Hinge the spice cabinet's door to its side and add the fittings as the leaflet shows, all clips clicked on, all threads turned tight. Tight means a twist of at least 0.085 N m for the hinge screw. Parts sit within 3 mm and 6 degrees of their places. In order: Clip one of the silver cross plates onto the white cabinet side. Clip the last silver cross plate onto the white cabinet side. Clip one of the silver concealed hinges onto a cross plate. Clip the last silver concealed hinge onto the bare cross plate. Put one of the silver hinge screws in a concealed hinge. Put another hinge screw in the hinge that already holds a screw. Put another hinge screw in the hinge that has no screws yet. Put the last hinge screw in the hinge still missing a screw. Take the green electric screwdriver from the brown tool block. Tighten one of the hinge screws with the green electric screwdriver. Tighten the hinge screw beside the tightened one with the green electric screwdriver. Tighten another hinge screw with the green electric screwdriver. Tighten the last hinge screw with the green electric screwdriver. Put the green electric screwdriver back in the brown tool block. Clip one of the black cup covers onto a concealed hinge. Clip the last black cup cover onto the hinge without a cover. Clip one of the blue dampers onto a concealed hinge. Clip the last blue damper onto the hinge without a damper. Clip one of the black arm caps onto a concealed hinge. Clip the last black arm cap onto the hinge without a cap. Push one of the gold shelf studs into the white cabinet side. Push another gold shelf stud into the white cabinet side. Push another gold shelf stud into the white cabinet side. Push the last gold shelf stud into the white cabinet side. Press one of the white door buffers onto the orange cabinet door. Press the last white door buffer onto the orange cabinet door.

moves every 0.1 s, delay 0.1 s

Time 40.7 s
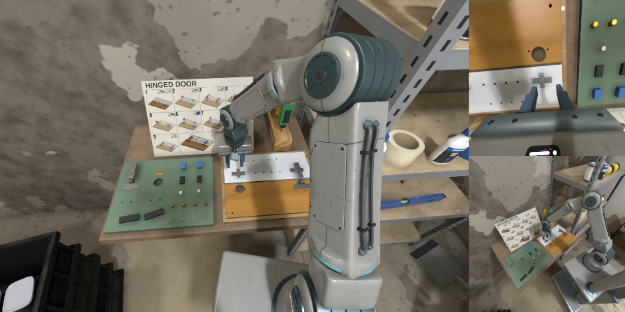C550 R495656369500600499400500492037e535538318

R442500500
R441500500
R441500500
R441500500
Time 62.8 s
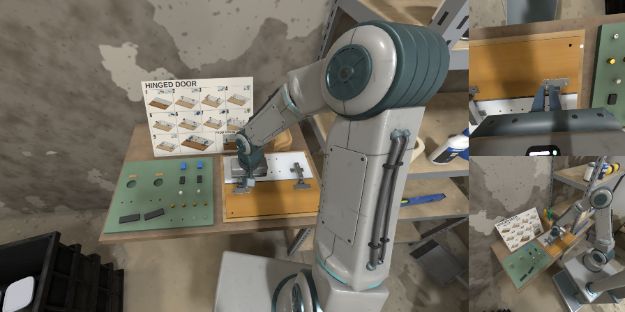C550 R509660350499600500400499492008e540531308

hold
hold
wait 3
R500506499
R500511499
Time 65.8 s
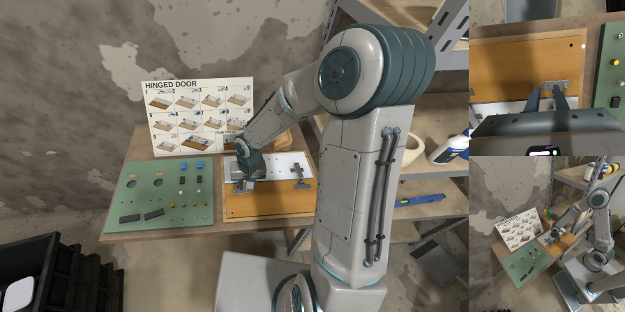C550 R508662350499600500400499492026e538532310

R456482474
R451492471
R450499471
R450501471
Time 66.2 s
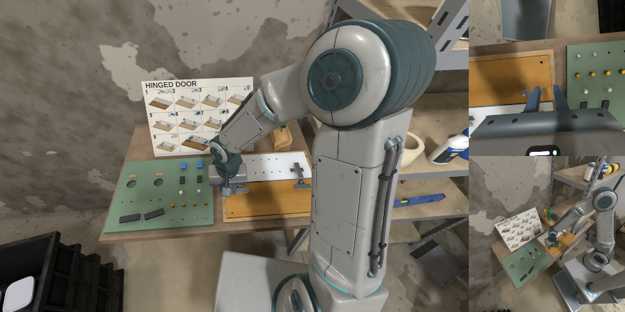C550 R493656341499600500400499492026e532528303

R450503470
R451507471
R459514476
R469520482
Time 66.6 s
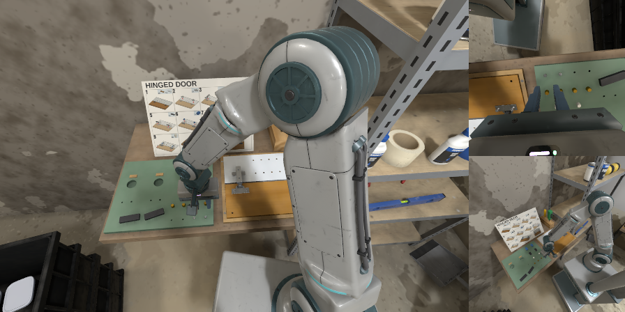C550 R470658327500600500400500492026e520529301

R483518490
R494512496
R500505499
hold
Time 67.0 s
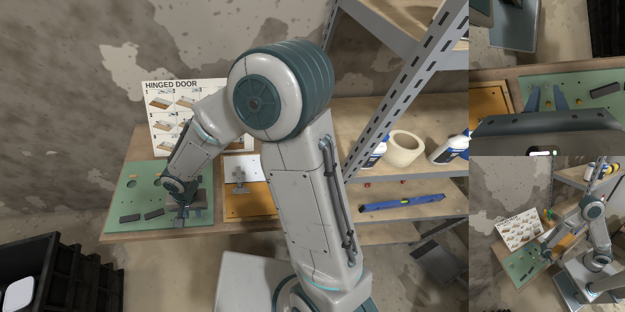C550 R464664323499600500400499492026e512533304

R500500500
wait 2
R500505501
R500510500
R500512500
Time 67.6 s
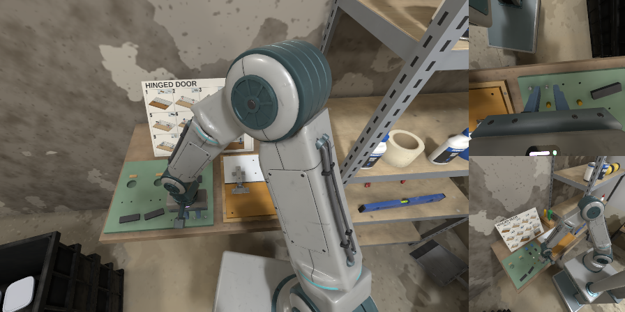C550 R464665323499600500400499492026e511534304

R500510500
hold
R500502500
hold
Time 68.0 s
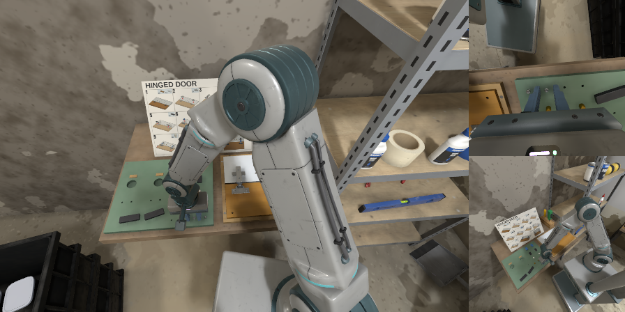C550 R464669323499600500400499492026e509536306

R501500500500500500474
hold
hold
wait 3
R500491500e507496498
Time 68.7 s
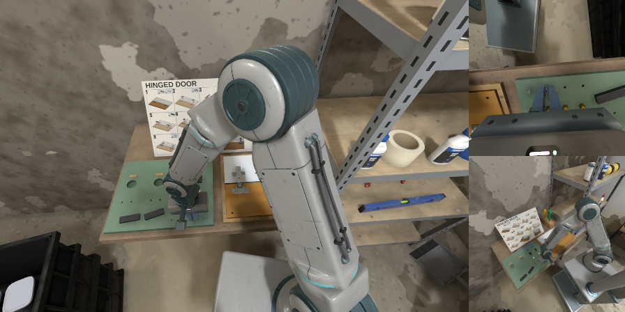C550 R464669323499600500400499492008e509536306

R502481500e514491494
R513470504e526483487
R527467508e534480483
R541474513
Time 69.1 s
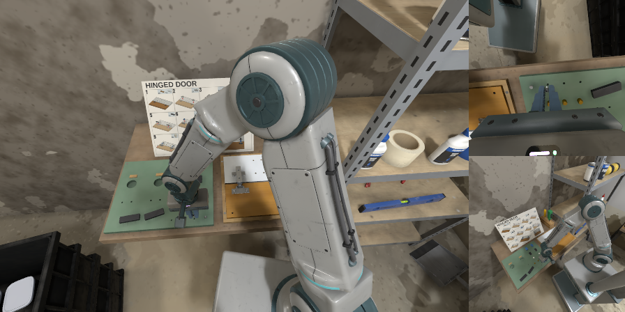C550 R466662324499600500400499492008e514532304

R549486516
R553495518
R554498519
R555500518
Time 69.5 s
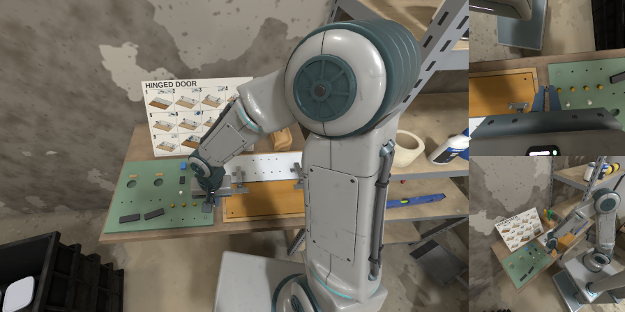C550 R482655329499600500400499492008e528526298

R555500518
R555500518
R554500518
R554500518
